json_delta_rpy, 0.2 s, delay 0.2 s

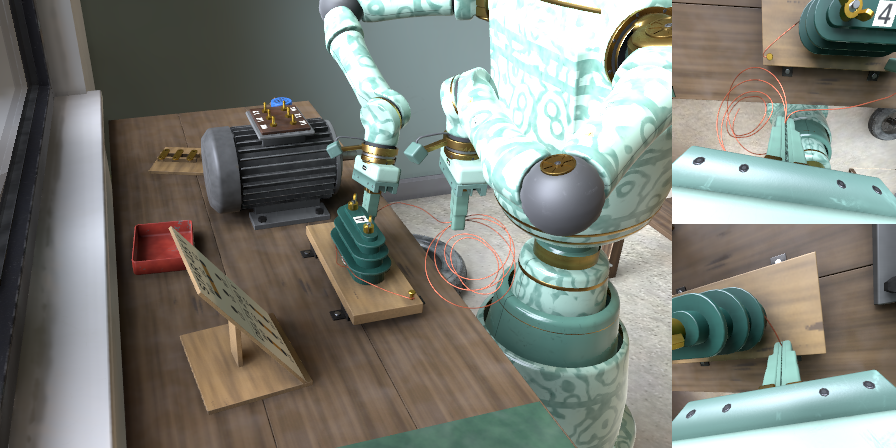R 390 -91 50, 21 20 -96, 5 -98 -20, 0. L 308 113 152, 0 0 -100, -18 -98 0, 1. Base. Camera 789 1015 716, -25 -83 -49, -96 29 0

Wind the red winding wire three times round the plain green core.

{"right": {"position": {"x": -0.3, "y": -0.4, "z": 0.4}, "rotation": {"roll": 0.1, "pitch": 0.0, "yaw": -0.2}, "grip": 0.15}, "left": {"grip": 0.00}}
